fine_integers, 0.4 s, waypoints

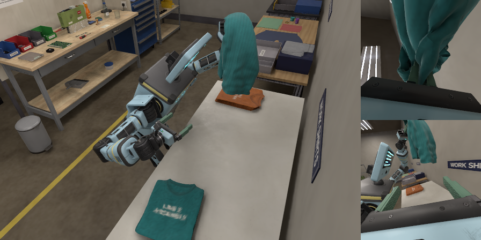R 366 -421 1306, 31 95 9, 95 -31 1, 110. L 470 -28 1611, 46 -81 35, 87 49 -1, 12. Base. Camera 762 -1165 2013, -36 68 -64, 90 44 -3
36604,-42102,130563,-13544,-9969,-14958,11000,47043,-2781,161087,6303,11003,-9283,1167,0,0,0

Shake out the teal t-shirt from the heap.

36603,-42080,130542,-13543,-9970,-14960,11000,47762,-3109,153365,7928,13993,-8287,622,-2,1,1
